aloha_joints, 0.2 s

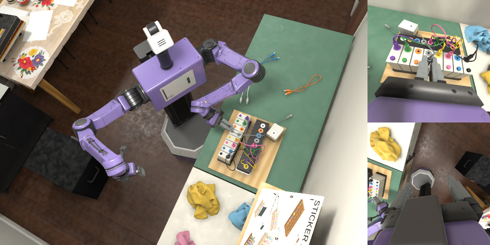R joints 154 66 52 91 -8 -147 101, 441 -420 1209, 0 0 -100, -36 -93 0, 94. L joints 110 19 61 133 -73 -136 14, 421 116 971, 71 42 -56, 51 -86 0, 11. Torso joints 749. Base. Camera 901 -167 2490, -39 6 -92, 51 84 -17
[1.917, 0.333, 1.073, 2.318, -1.280, -2.373, 0.250, 0.12, 2.695, 1.158, 0.903, 1.586, -0.132, -2.558, 1.761, 1.00, 0.749, 0.000, 0.000, 0.000]

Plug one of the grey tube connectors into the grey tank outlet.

[1.860, 0.409, 1.065, 2.286, -1.406, -2.342, 0.148, 0.00, 2.695, 1.158, 0.903, 1.586, -0.132, -2.558, 1.761, 1.00, 0.749, 0.000, 0.000, 0.000]
